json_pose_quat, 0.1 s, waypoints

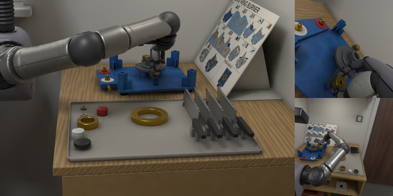R 517 -33 68, 0 0 -100, -5 100 0, 20, tips 13 23 104, 20 55 106, 5 57 105, -8 34 55. Base. Camera 290 -1520 549, 12 93 -36, 99 -13 2
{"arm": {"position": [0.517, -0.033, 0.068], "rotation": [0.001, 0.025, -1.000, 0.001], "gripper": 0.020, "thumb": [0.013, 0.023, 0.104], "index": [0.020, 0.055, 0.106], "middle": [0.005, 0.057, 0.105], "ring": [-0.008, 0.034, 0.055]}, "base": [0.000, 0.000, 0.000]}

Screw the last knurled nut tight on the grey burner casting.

{"arm": {"position": [0.517, -0.034, 0.068], "rotation": [0.002, 0.038, -0.999, 0.000], "gripper": 0.003, "thumb": [0.019, 0.064, 0.081], "index": [0.017, 0.031, 0.096], "middle": [0.004, 0.036, 0.095], "ring": [-0.008, 0.034, 0.052]}}
